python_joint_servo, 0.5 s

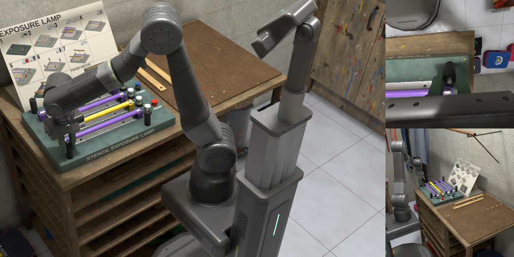R joints -55 29 92 0 59 55, 369 334 80, 0 0 -100, 0 100 0, 20. Torso joints 354. Base. Camera -704 769 1135, 57 -50 -65, -63 -78 5
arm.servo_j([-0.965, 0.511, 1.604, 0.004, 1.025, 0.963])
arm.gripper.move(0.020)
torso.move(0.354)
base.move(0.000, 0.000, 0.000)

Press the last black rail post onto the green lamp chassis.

arm.servo_j([-0.965, 0.510, 1.604, 0.003, 1.027, 0.964])
arm.gripper.move(0.033)
